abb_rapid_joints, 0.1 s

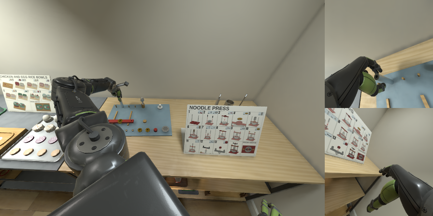R joints 26 47 -90 129 -47 -85 96, 367 -134 72, 58 0 -81, 81 -1 58, 96, tips 15 -12 123, 21 106 124, 4 106 125, -13 107 122, -28 104 102. L joints 84 98 -116 57 85 -32 39, 242 832 106, 0 0 -100, -39 -92 0, 33, tips 15 -22 124, 24 -70 125, 6 -71 125, -10 -40 66, -22 -39 59. Torso joints 452. Base. Head 51 43. Camera 73 68 647, 46 57 -68, 78 -63 0
T_ROB_R: MoveAbsJ [26.0,46.7,-89.8,129.1,-46.8,-85.2,96.2], vmax, fine, tool0;
T_ROB_R: g_MoveTo 96.0;
T_ROB_R: Set_thumb [14.9,-12.1,123.0];
T_ROB_R: Set_index [21.1,105.7,124.2];
T_ROB_R: Set_middle [3.9,106.4,125.3];
T_ROB_R: Set_ring [-12.5,106.7,121.6];
T_ROB_R: Set_little [-28.1,104.4,102.2];
T_ROB_L: MoveAbsJ [83.6,97.6,-115.6,56.7,84.9,-31.7,38.8], vmax, fine, tool0;
T_ROB_L: g_MoveTo 33.1;
T_ROB_L: Set_thumb [15.1,-22.5,123.9];
T_ROB_L: Set_index [23.5,-70.4,125.3];
T_ROB_L: Set_middle [6.4,-70.8,125.3];
T_ROB_L: Set_ring [-9.9,-40.1,66.1];
T_ROB_L: Set_little [-21.5,-39.2,59.5];
Set_torso [451.9];
Set_base [0.0,0.0,0.0];
Set_head [51.3,42.5];

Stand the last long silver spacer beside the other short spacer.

T_ROB_R: Set_thumb [14.9,-12.0,123.1];
T_ROB_R: Set_index [21.1,105.6,124.3];
T_ROB_R: Set_ring [-12.6,106.7,121.6];
T_ROB_L: MoveAbsJ [83.3,97.3,-116.4,56.3,85.5,-31.0,38.8], vmax, fine, tool0;
T_ROB_L: g_MoveTo 33.2;
T_ROB_L: Set_thumb [15.3,-22.3,123.9];
T_ROB_L: Set_index [23.5,-70.3,125.3];
T_ROB_L: Set_middle [6.3,-70.4,125.3];
T_ROB_L: Set_little [-20.6,-38.8,59.8];
Set_base [0.1,0.0,0.0];
Set_head [51.1,42.4];
